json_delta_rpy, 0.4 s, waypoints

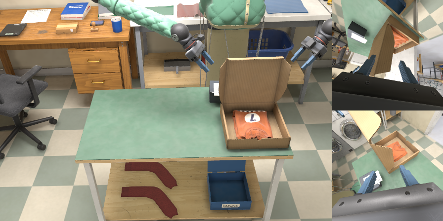R 626 -201 290, 27 65 -71, 92 -38 0, 66. L 625 222 291, 27 -66 -70, 92 39 -1, 66. Base. Camera 2058 -354 1165, -78 -3 -62, -1 100 -4

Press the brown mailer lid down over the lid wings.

{"right": {"position": {"x": -12.5, "y": 23.4, "z": -10.6}, "rotation": {"roll": -0.5, "pitch": -0.3, "yaw": -27.3}}, "left": {"position": {"x": -12.9, "y": -23.3, "z": -10.7}, "rotation": {"roll": 0.6, "pitch": -0.4, "yaw": 27.1}}, "base": {"forward": 0.0, "left": 0.2, "turn_left": 0.0}}
